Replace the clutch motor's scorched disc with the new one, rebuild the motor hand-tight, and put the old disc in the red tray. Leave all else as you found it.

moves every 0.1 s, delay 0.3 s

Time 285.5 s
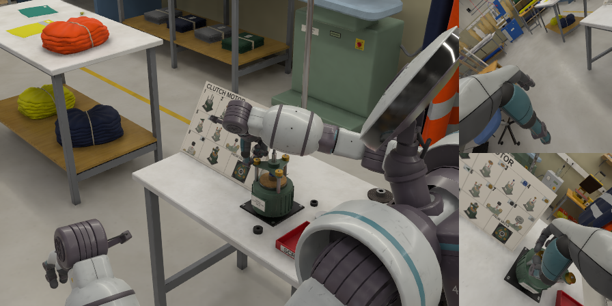C530 R521749667499600500568501573001t525543632i529573635m509556578e612707608 L411730492500600499569499427119t521513652i530370654m506370654e472749398

Rt503522489i504478486e492480503
R506495490500504500500
hold
hold
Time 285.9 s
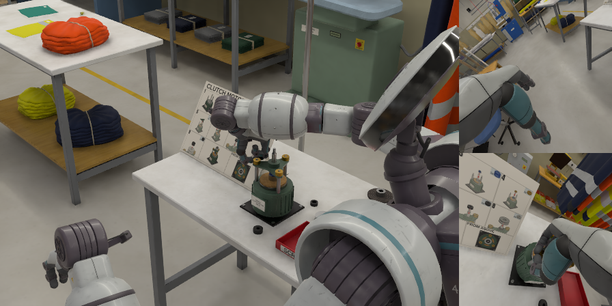C530 R520749668500600499590500543000t524545631i528567634m509556578e602686613 L411731492501600499569499427119t521513652i530370654m506370654e472749398

Rt504519490i503483487m500500501
R505497490501499499500t502506496i501497495m500499506e506494502
Rt500491501i497514500m500499507e505491502
R506494490501501500500t500486502i497520501m500498510
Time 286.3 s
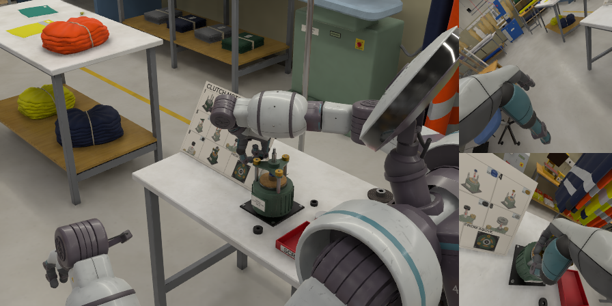C530 R520749668499600499591501542000t524545631i529566635m509556578e601684613 L411730492500600499569499427119t521513652i530370654m506370654e472749398

R506483490t499484504i496522502m500499509e506484504
R508470491t500491501i496522502m500500507e508472506
R510451492t500497500i496521501e510457506
R514434493502499500500i495519499e513444506
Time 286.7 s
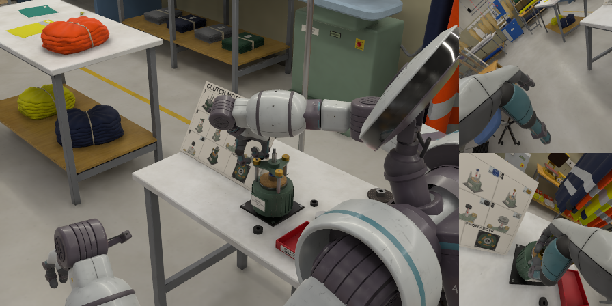C530 R519749667500600499591501542007t524536633i528573633m509554588e600682613 L411731492501600499569499427119t521513652i530370654m506370654e472749398

R514442495502486501500i497505499e523442506
R513480501500471499500i500494500e534464506
R510498507499464499500i501491500e545480506
R510502508498462500500i501493500e548490505
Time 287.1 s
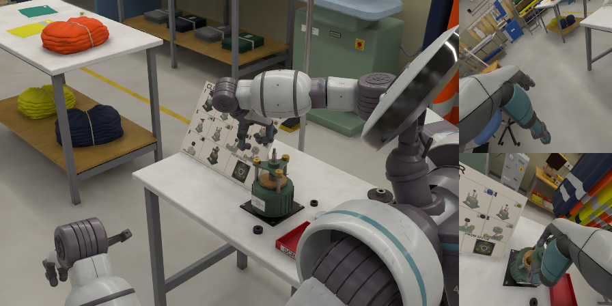C530 R522730665499600500589501545024t524530633i524596635m509554593e603666615 L412729492500600500569500427119t521513652i530370654m506370654e472748398

R513500504499462500500e551497503
R514496502500462501500e552503501
R513497502500462502500e552504499
R512501504499462501500e551504497
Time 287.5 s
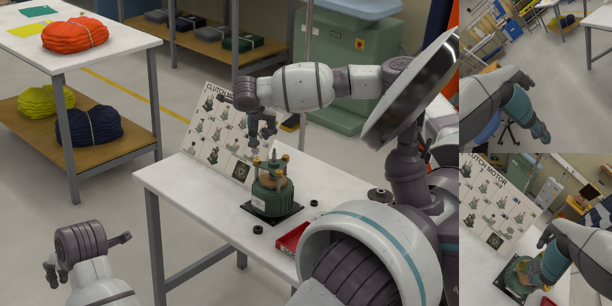C530 R526729667501600499555500584020t524530633i525587635m509554593e620656617 L411731492501600500569499427119t521514652i530370654m506370654e472749398

R511501506499462501500e549502495
R511500505499462501500e547503493
R512499504499462502500e546503491
R513498504499462502500e540504491
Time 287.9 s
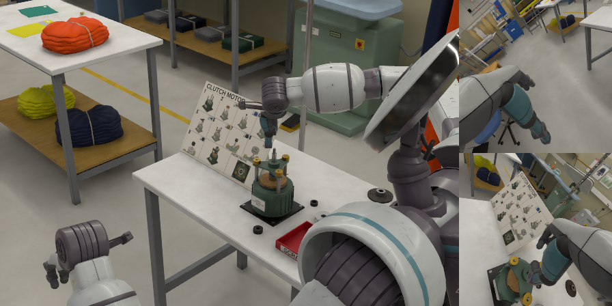C530 R532728668502600500502500600020t524530633i525586635m509554593e640656617 L412730491500600500569500427119t521514652i530370654m506370654e472749398

R513499504499462502500e535505491
R511500504498463501500e528505492
R510499505498465501500e519503494
R510500505499468501500e513504496
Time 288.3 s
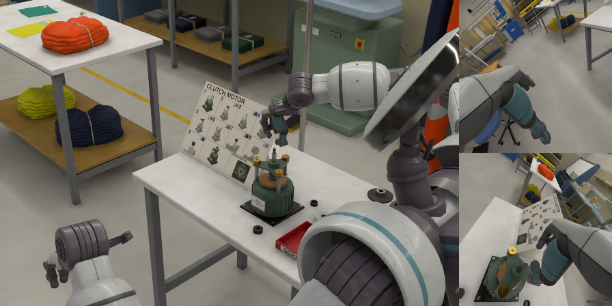C530 R537728669502600500449500586020t524530633i525586635m509554593e658657614 L412730491500600500569500427119t521514652i530370654m506370654e472749398

R509499505499469502500e507506498
R510500504498470502500e503506499
R509500505499470501500e498512501
R508509504499470501500e492521503
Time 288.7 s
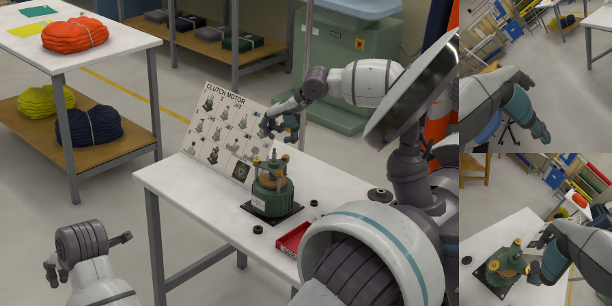C530 R541728670502600501414501552020t524530633i525586635m509554593e666659611 L412730492500600500569500427119t521514652i530370654m506370654e472749398

R508522503498471500500
R505532504499481501500
R502541502
R501537500499499500500
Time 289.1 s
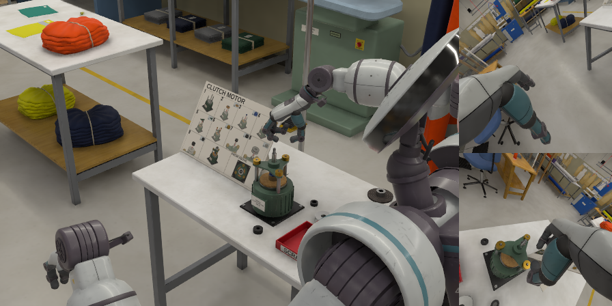C530 R545731672500600501401500511020t524530633i525586635m509554593e666664612 L412730491500600500569500427119t521514652i530370654m506370654e472749398

R500525499e496506501
R500513500
hold
hold
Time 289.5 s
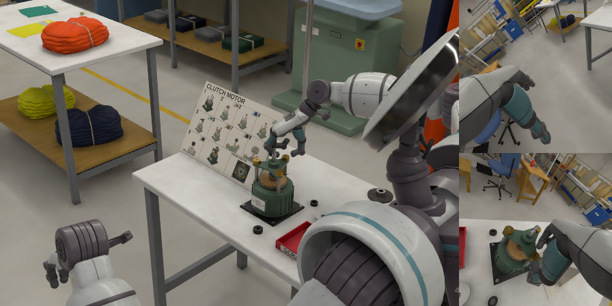C530 R546746672500600500400500499020t524530633i525586635m509554593e663672612 L412730492500600500569500427119t521514652i530370654m506370654e472749398

hold
Rt500499500i500500501
Rt500502500i500496501
Rt500503500
Rt500504500i500496500
R501502500t500504500i500496500
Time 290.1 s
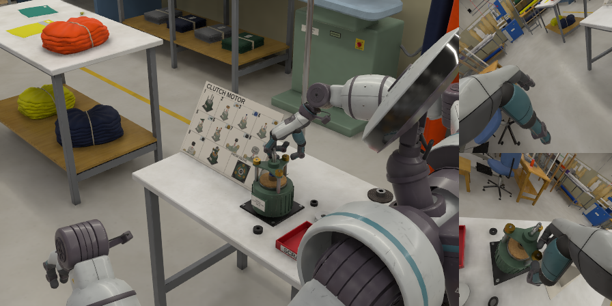C530 R546747672500600500400500499019t524530633i525586635m509554593e662672613 L412730491500600500569500427119t521514652i530370654m506370654e472749398

Ri500496501
Rt500503500i500496501
Rt500498500i500496501
Rt500497500i500496501
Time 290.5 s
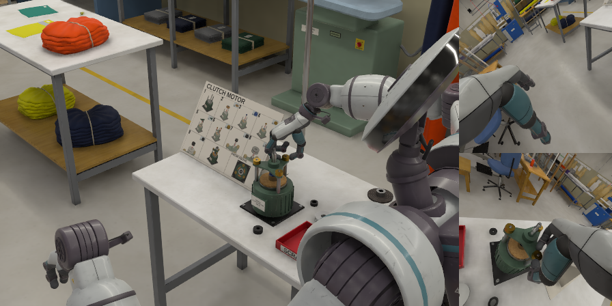C530 R546748672500600500400500499012t524534633i526580634m509554593e662672613 L412730491500600500569500427119t521514652i530370654m506370654e472749398

Ri500499501
Rt501509497i501493497m500500498
Rt502520492i503485491m500499496
Rt503527488i505478486
